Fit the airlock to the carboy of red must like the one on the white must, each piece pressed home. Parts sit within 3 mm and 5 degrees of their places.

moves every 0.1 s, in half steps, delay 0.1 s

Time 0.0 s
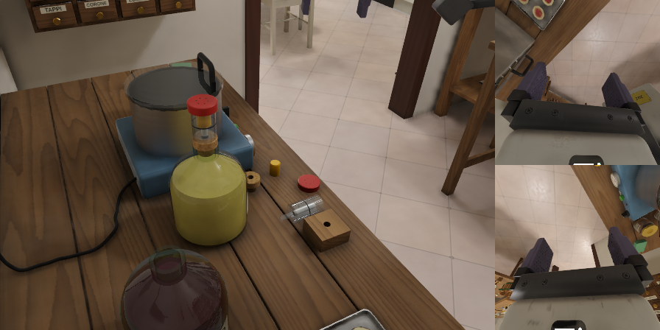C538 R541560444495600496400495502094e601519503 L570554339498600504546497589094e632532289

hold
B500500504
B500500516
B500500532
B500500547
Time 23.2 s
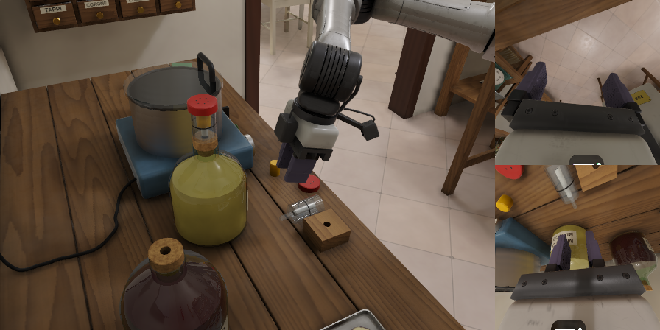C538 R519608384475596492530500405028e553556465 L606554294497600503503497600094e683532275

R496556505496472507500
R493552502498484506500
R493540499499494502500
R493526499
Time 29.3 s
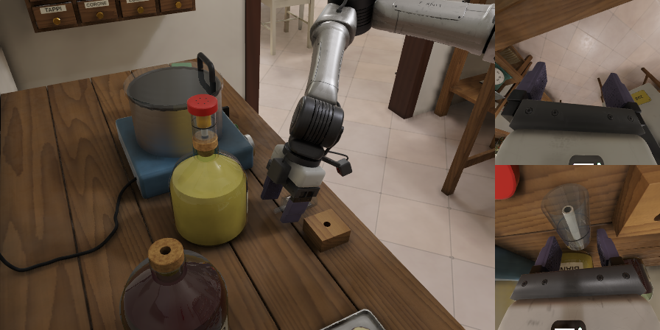C538 R517633390468593483548500412060e556565472 L606554294497600503503497600094e683532275

R533506517494500511500
R524504512
R516504508
hold
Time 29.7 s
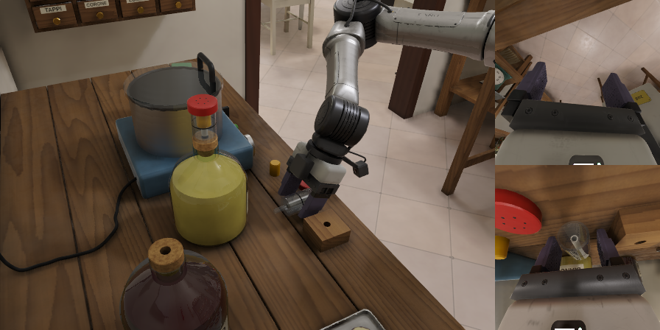C538 R525635394461590479548500412060e563576481 L606554294497600503503497600094e683532275

hold
hold
R500500500500500500464
hold
hold
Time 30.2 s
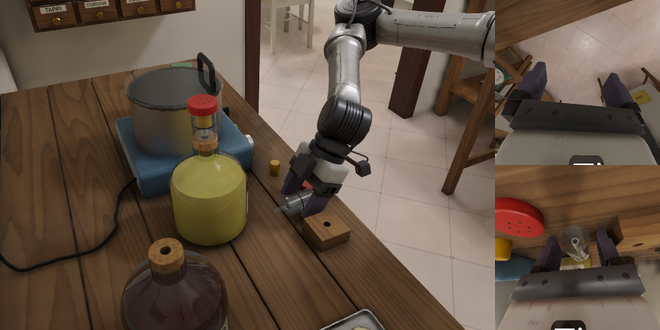C538 R525635394461590479548500412060e563577482 L606554294497600503503497600094e683532275

hold
hold
hold
hold
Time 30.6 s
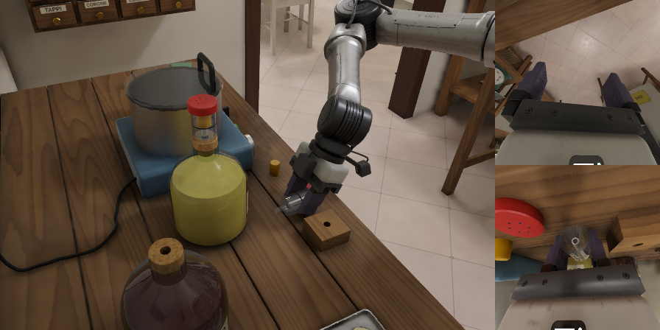C538 R525635394461590479548500412037e563577482 L606554294497600503503497600094e683532275

hold
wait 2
R500476500
R497450497
R494430492504508495500
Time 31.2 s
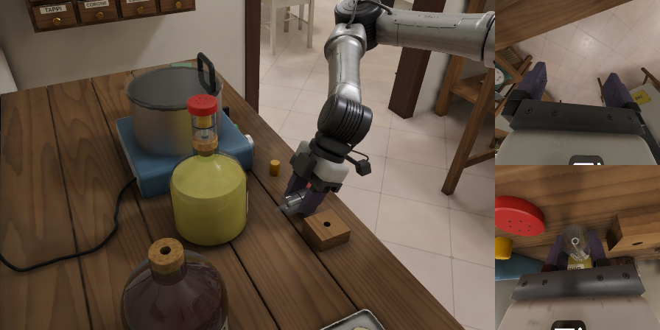C538 R525633394461590479548500412036e564578482 L606554294497600503503497600094e683532275

R491418490506518489500
R489424488506526487500
R491442490506530484500
R492456491505532481500
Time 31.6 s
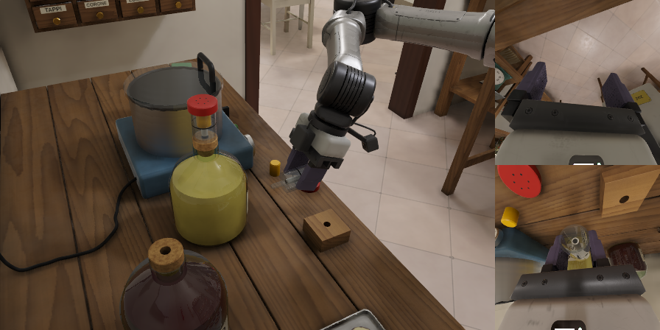C538 R524617392465593486537500407036e560571478 L606554294497600503503497600094e683532275

R492462491505532481500
R492464488505530481500
R492464488503530481500e485458464
R492464488501532480500e489464470
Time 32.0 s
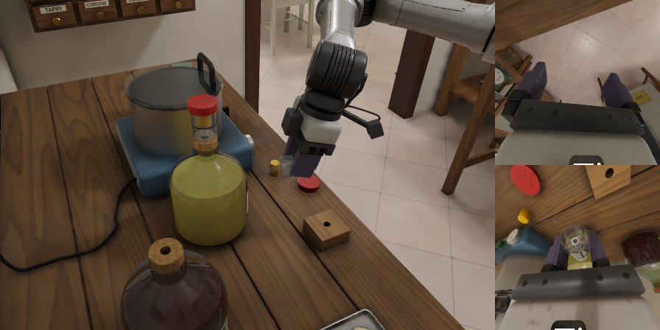C538 R522608390477597497514500401036e555558470 L606554294497600503503497600094e683532275

R492466485500532482500e488468467
R490466484500530482500
R491466482497530482500
R490466481497532482500
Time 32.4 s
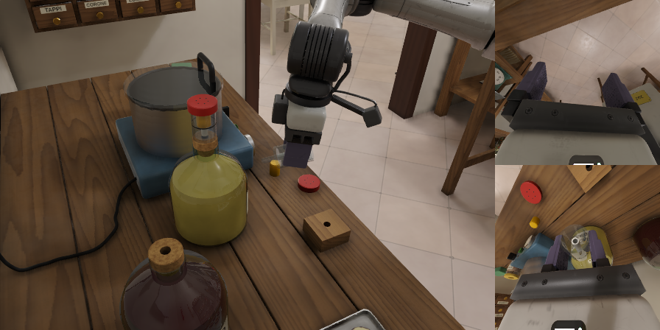C538 R520600387492600501490500401036e553551463 L606554294497600503503497600094e683532275

R488466480497532482500
R488466480494530482500
R487466479493530484500
R487468479493530484500
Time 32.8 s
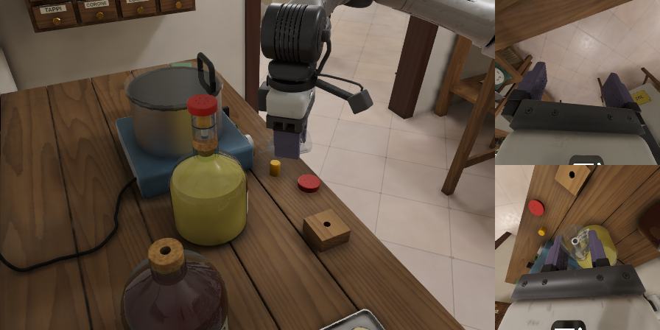C538 R518592382506600498466500406036e552545457 L606554294497600503503497600094e683532275

R487470479491532482500
R486470476490532484500
R485470474489530485500
R483470473489530485500
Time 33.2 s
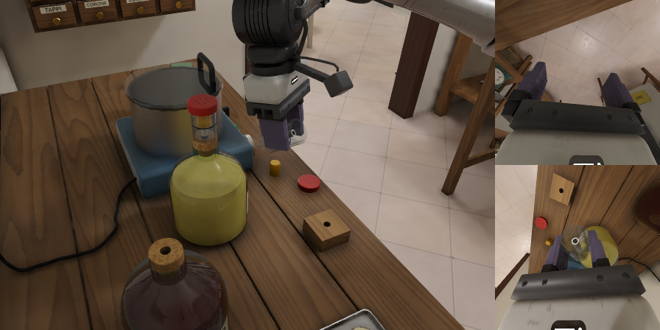C538 R515586378517598489445500417036e551541452 L606554294497600503503497600094e683532275

R483472473489532485500
R482472472487532487500
R480472471485530487500
R480474471483530489500
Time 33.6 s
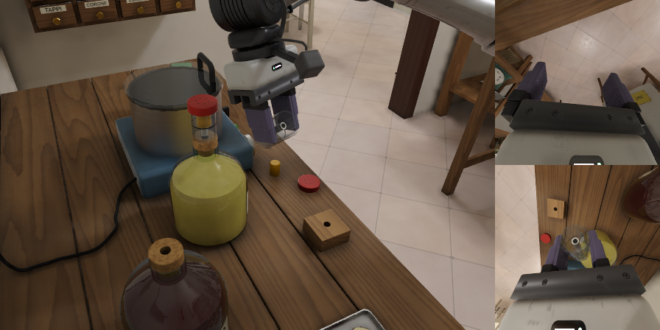C538 R511579371523594475427500432036e550539447 L606554294497600503503497600094e683532275

R480474471485532490500
R479476469485532490500
R477476468482530490500e495506491
R477478468481530492500e495508496
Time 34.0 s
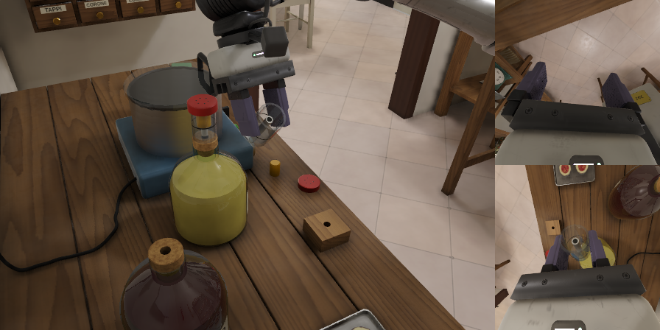C538 R507573365523588459413500451036e550538445 L606554294497600503503497600094e683532275

R477478468481532495500e498502499
R476478467481532495500e498500496
R476480467483532496500e498502496
R474482465481530497500
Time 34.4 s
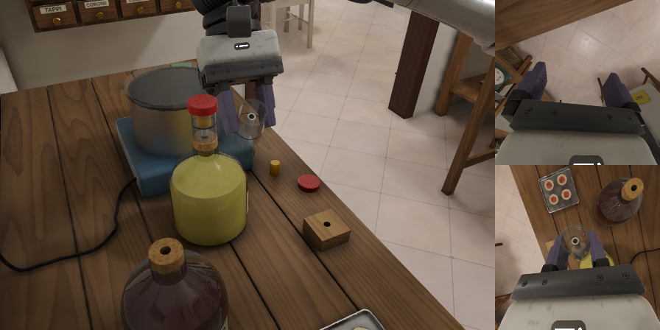C538 R501568358516580442404500473036e549539444 L606554294497600503503497600094e683532275

R474484465481530497500
R473486464480532499500
R473490464482532500500
R471492466480532502500
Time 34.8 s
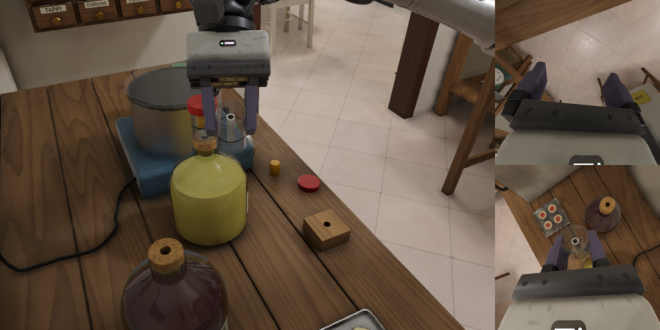C538 R495565350502570429400500497036e549539443 L606554294497600503503497600094e683532275

R471494466480532502500
R471496466482530503500
R471498466481530505500
R470504464481532507500
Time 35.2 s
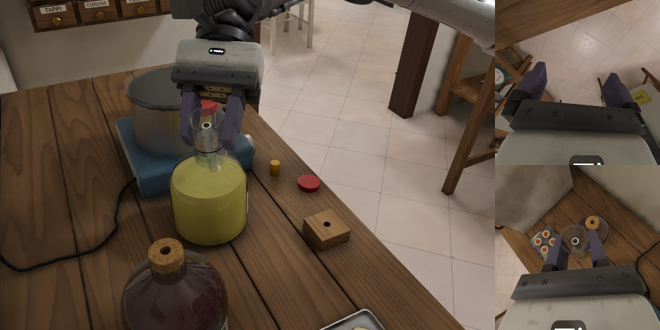C538 R489563342483559421402500521036e549539441 L606554294497600503503497600094e683532275

R468510460482532506500
R464524452485528506500
R463536448486522507500
R472536459493514505500
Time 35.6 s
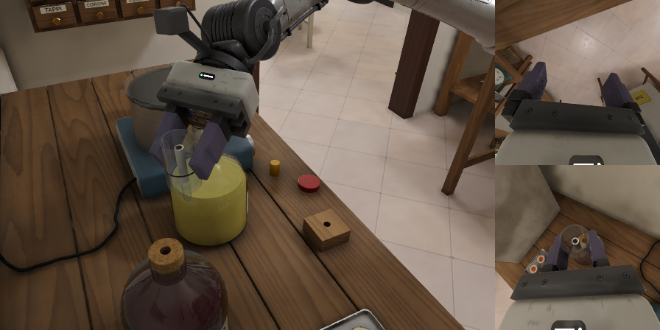C538 R482566333463548420409500542036e549536434 L606554294497600503503497600094e683532275

R483530473
R490520484
R494512492499500502500
R497506497
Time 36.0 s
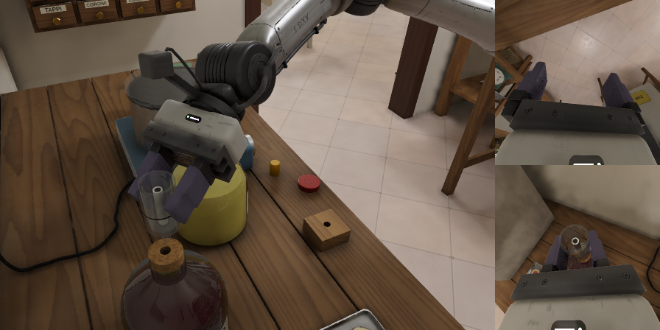C538 R477573326457544421412500548036e547539426 L606554294497600503503497600094e683532275

hold
hold
hold
R500504500501500498500
R500508500
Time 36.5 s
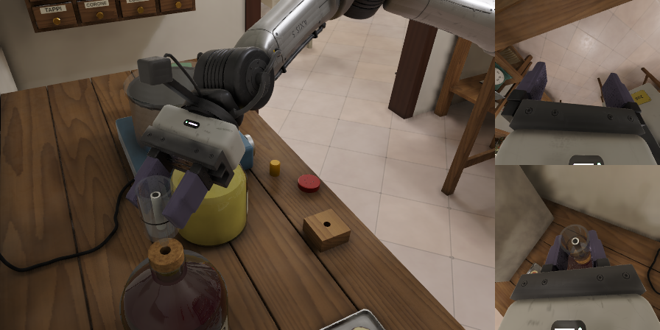C538 R477573326457544421412500548036e547539425 L606554294497600503503497600094e683532275

R500512500
R502514501
R502516501
R500516500
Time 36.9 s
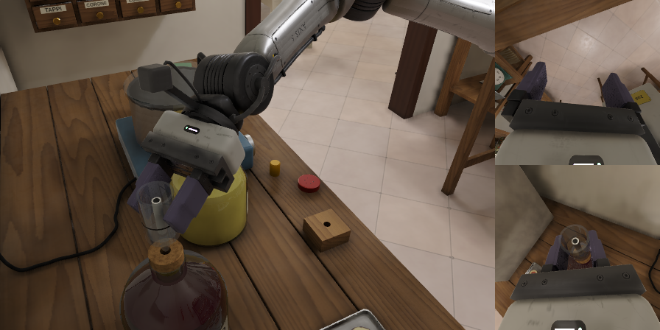C538 R477576326457544421412500548036e547540425 L606554294497600503503497600094e683532275

R499518502501500498500
R499514502
hold
R500504503
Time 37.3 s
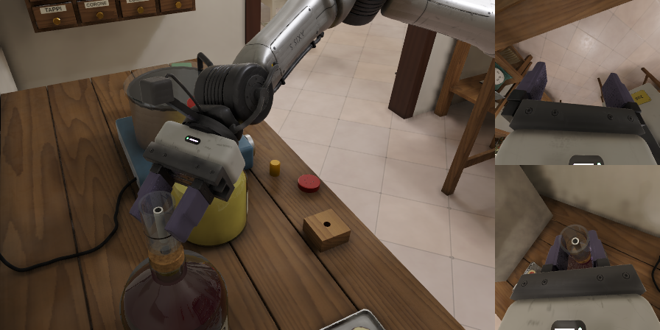C538 R477579326457544421412500548036e546542425 L606554294497600503503497600094e683532275

hold
hold
R500508500
R500518500
R503520503
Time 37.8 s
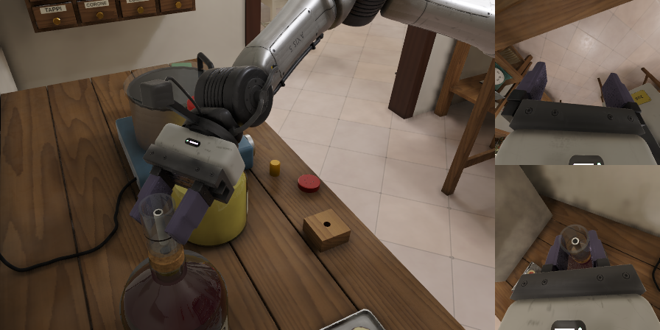C538 R477580326457544421412500548036e546542425 L606554294497600503503497600094e683532275

R505518504
R505524504
R506532505
R509540508
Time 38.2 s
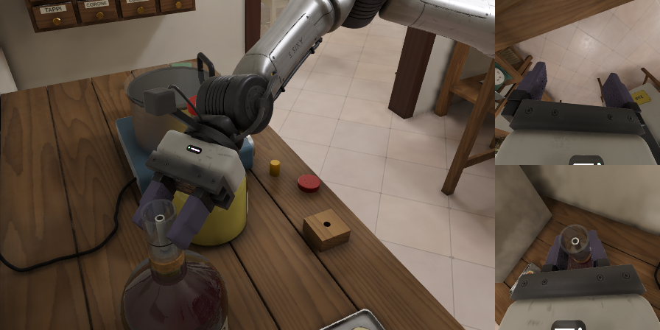C538 R477582326457543421412500548036e546543426 L605554294497600503503497600094e683532275

R509546508
R511548509
R509546508
R508534506
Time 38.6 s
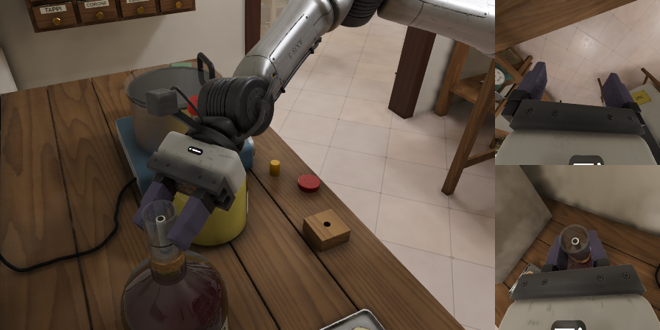C538 R477582326456542420412500548036e546543426 L605554293496600503503497600094e683532275

R505520504
R502508501
R500498500
R500496500
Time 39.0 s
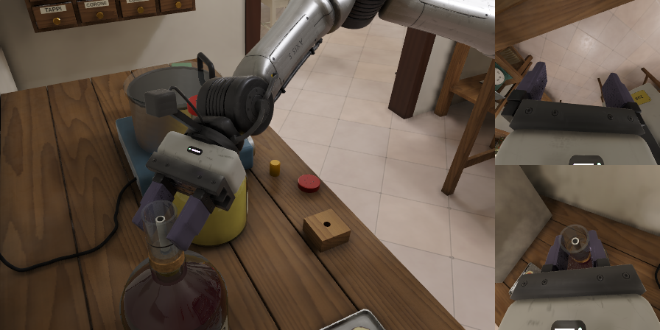C538 R477582326457543421412500548036e546544425 L606554294497600503503497600094e683532275

hold
R500494503
hold
R500500500500500500500
hold
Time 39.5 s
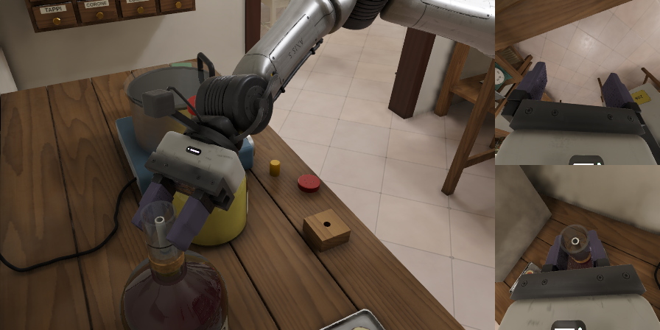C538 R477582325457544421412500548036e546543425 L606554294497600503503497600094e683532275

hold
hold
R500500500500500500520
hold
hold
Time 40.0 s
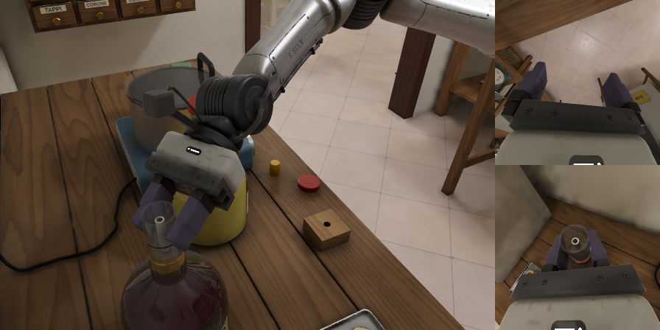C538 R477582325457544421412500548036e546543425 L606554294497600503503497600094e683532275

hold
hold
hold
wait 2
R512486517
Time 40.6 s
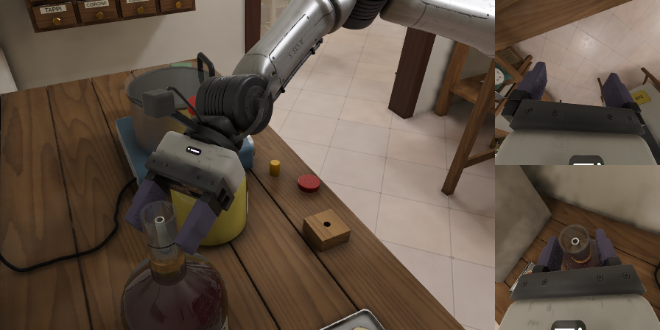C538 R477582325457544421412500548056e546543425 L606554294497600503503497600094e683532275

R526474535501500498478
R543474554504502498500
R560484568505504497500
R568496577507508495500
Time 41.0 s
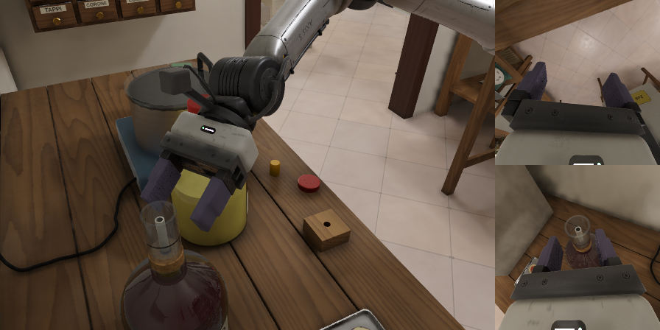C538 R482578332457545422413500549053e549535432 L606554294497600503503497600094e683532275

R567506582511512493500
R565512585515516492500
R562516588516518490500
R558520590515518489500
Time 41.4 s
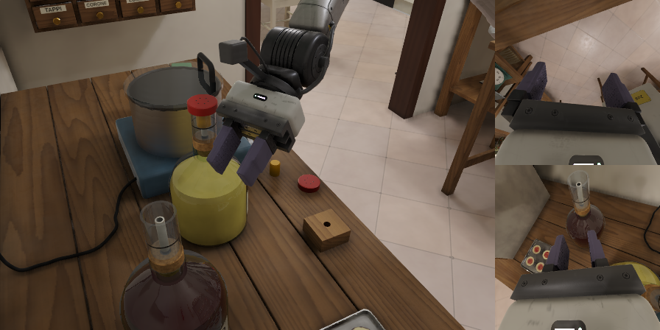C538 R497578350453552429417500556034e563512438 L606554294497600503503497600094e683532275

R555526590513516490500
R552530590513516490500
R550532591513516487500
R544538591513516487500
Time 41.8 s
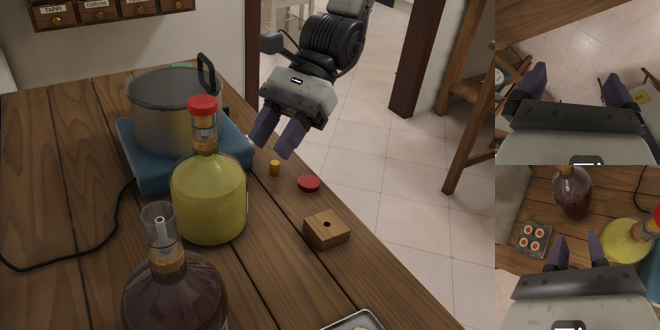C538 R509584370448562441425500566034e576498439 L606554294497600503503497600094e683532275

R540542593513516487500e525486520
R531546594513518487500e516494524
R526550594513516487500e509500520
R517554592511516486500
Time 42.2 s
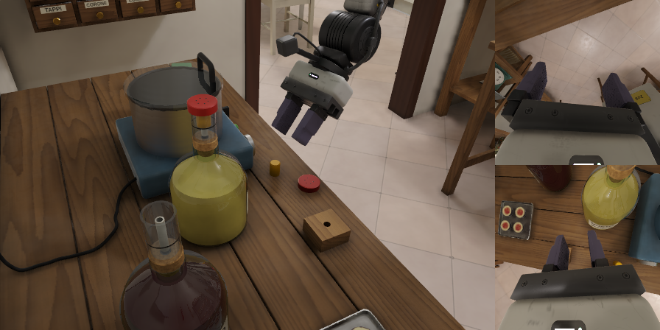C538 R518592391448572454434501575034e581495444 L606554294497600503503497600094e683532275

R508558590511516486500
R498566587510516488500
R489570579509514489500
R482572566508512491500
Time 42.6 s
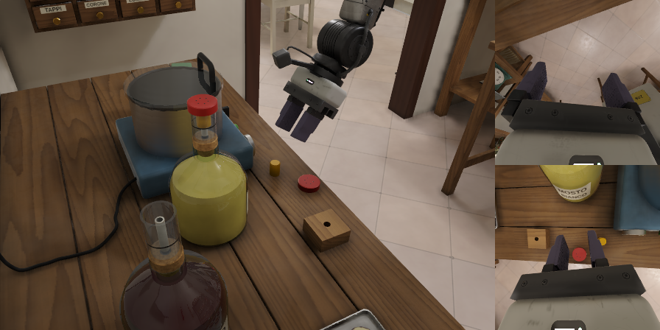C538 R520605411450580466444501583034e579498448 L606554294497600503503497600094e683532275

R476568550505508494500
R479554529
R485538511
R493522502
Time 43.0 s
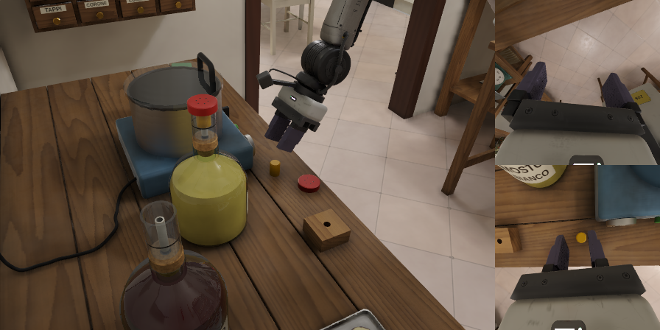C538 R516620422453583472449500586034e570508452 L606554294497600503503497600094e683532275

R497512497
R498506499
hold
hold
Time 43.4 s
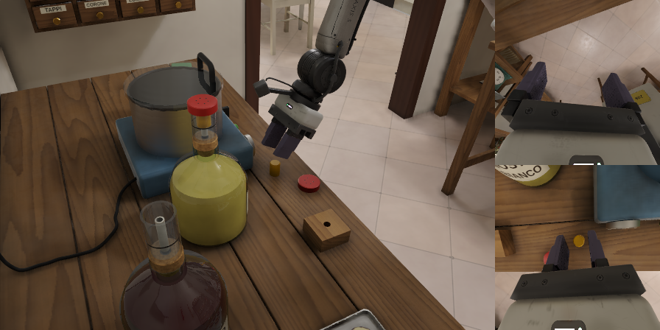C538 R515623422453583472449500586034e568511452 L606554294497600503503497600094e683532275

hold
R495516496
R492530494499500502500
R494530492
R497524495
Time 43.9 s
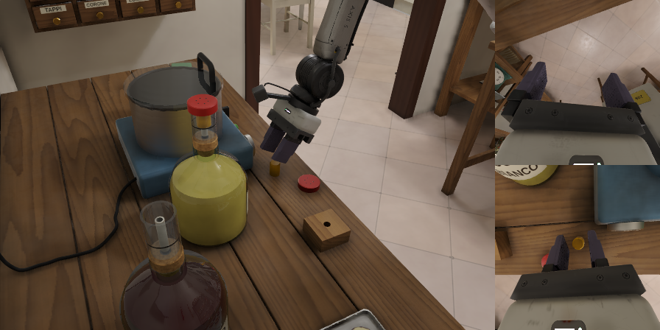C538 R514626421452583471449500586034e565513451 L606554294497600503503497600094e683532275

R497512497
hold
hold
hold
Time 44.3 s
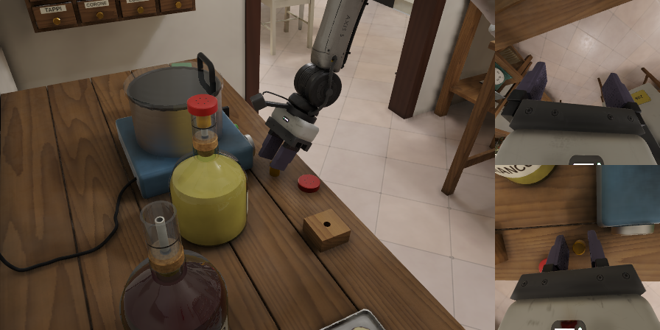C538 R513629420452583471449500586034e563516450 L606554294497600503503497600094e683532275

R500500500500500500483
hold
hold
hold
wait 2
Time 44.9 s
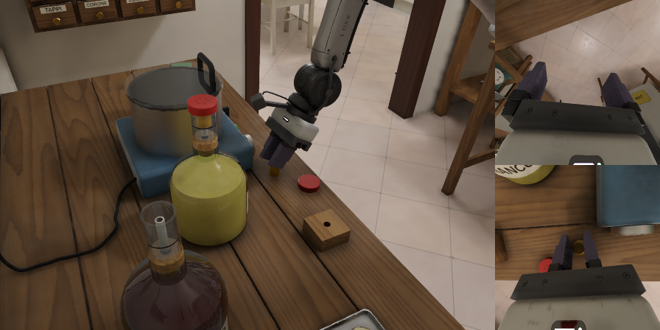C538 R513629420452583471449500586022e563516450 L606554294497600503503497600094e683532275

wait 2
R498478496
R497454487
R495432472
R489418457
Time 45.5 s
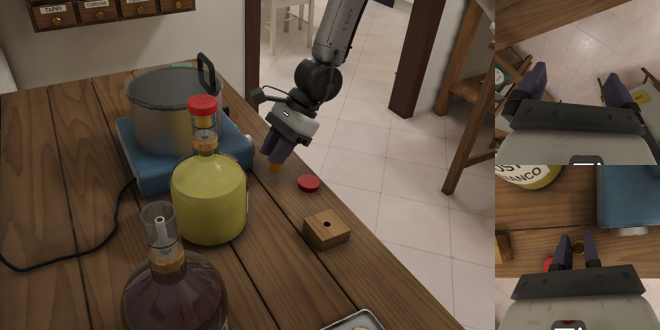C538 R513625419452583471449500586021e566512449 L606554294497600503503497600094e683532275

R486412444
R486418442
R490446458
R494470476
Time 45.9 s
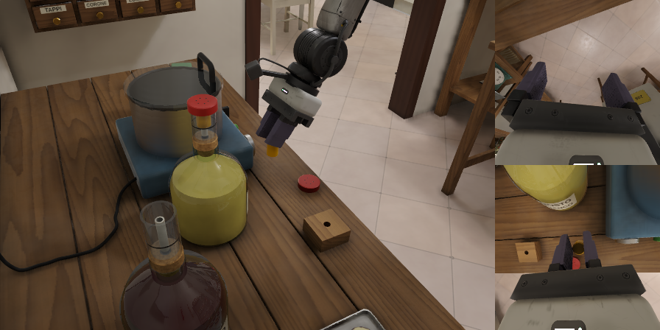C538 R510606408452583471449500586021e574501442 L606554294497600503503497600094e683532275

R496482483
R497482485
R496482483
R494484485
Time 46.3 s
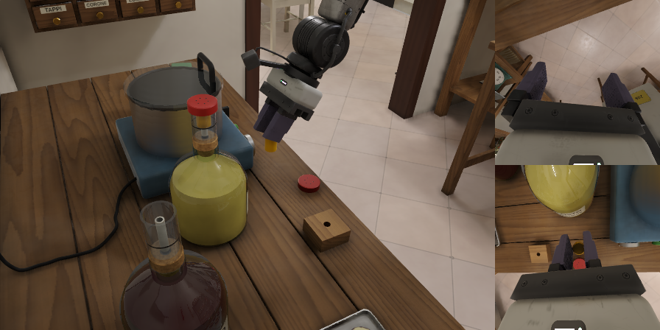C538 R509601404452583471449500586021e576498439 L606554294497600503503497600094e683532275

R496484486
R497482485
R495476478e505496507
R489456457
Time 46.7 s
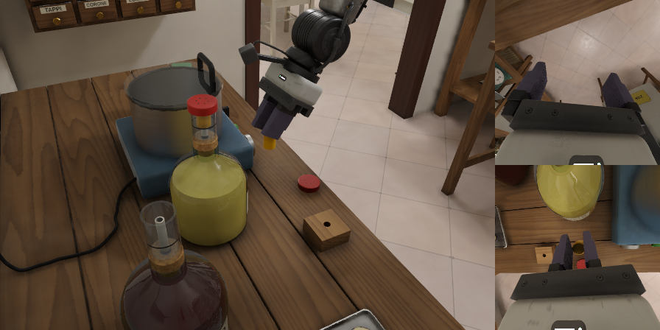C538 R508597400452583471449500586021e578496437 L606554294497600503503497600094e683532275

R480432434
R474426424e500504513
R477432421e486518520
R477432421e475526518
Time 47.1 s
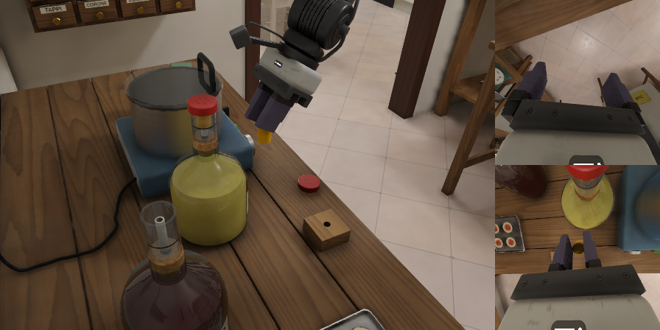C538 R505585388452583472449500586021e578496439 L606554294497600503503497600094e683532275

R476434420e465530508
R472438417e460536495
R471444416500498500500e457540480
R469446415e456542466
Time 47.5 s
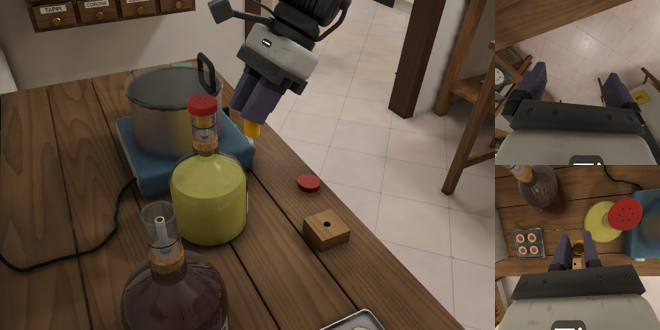C538 R499570370452583472449500586021e571503441 L606554294497600503503497600094e683532275

R468448414e456540453
R463454413e460538436
R460462410e466538419
R457476407e471542406
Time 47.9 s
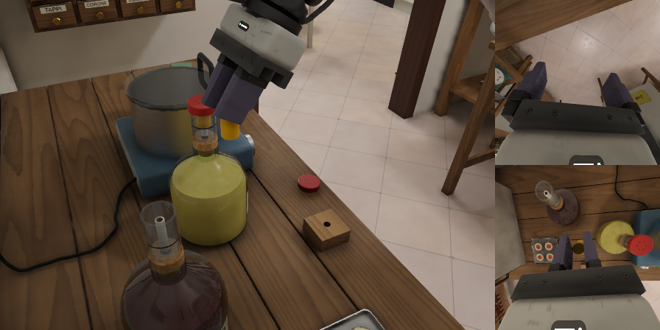C538 R492559351453583472448500586021e562511430 L606554294497600503503497600094e683532275

R453490409e473548397
R450512419e481554398
R452528432
R465532455
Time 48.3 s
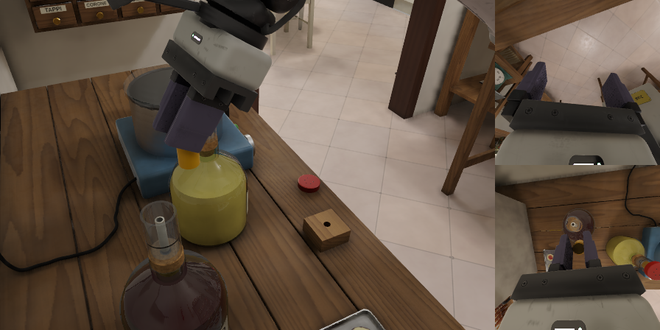C538 R482557332453584472448500586021e556522408 L606554294497600503503497600094e683532275

R476526475
R485518490
R492510494
R497504497
